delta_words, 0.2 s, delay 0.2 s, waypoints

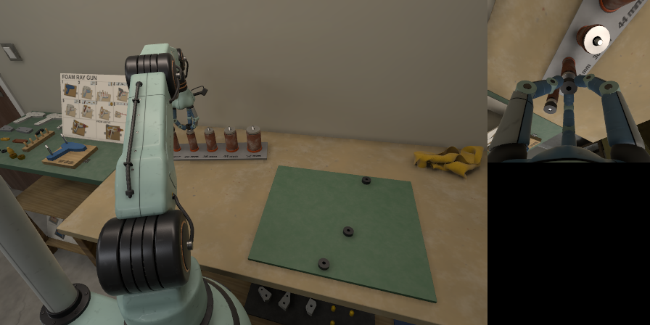R -265 535 936, 1 100 1, -7 1 -100, 21, tips 0 -18 146, 16 9 146, -16 10 146. Base. Camera 664, -6 62 78, 100 9 0

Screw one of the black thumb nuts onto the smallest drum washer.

R down 5 close 14t500515493i481491490m521489488 B500500500
